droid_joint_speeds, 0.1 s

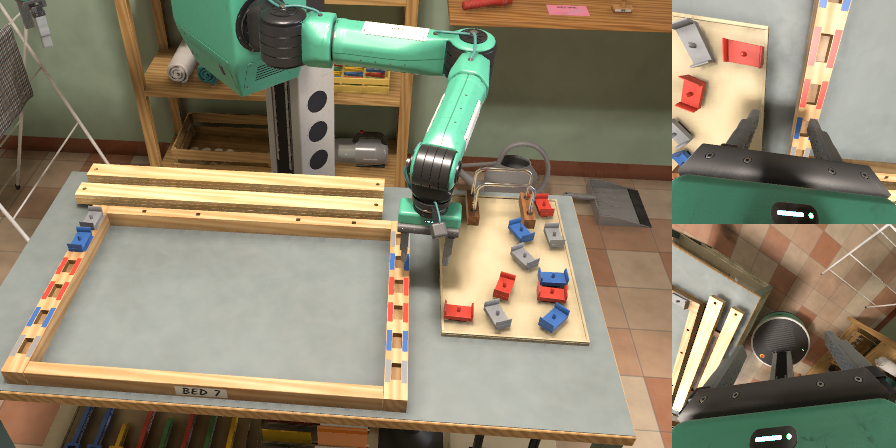R joints 115 36 -89 110 -66 98 -105, 486 -120 321, 0 0 -100, 0 -100 0, 110. L joints 91 134 -94 100 -91 86 12, 111 773 93, 1 0 -100, 70 -71 0, 68. Torso joints 591. Base. Camera 825 1452 1012, -45 -61 -65, -80 60 0

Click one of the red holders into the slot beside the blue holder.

[-0.19, 0.06, -0.12, 0.20, -0.21, -0.21, 0.06, 0.00, 0.32, 0.03, -0.35, -0.64, -0.19, -0.12, -0.66, 0.39, 0.145, 0.000, 0.000, 0.00]
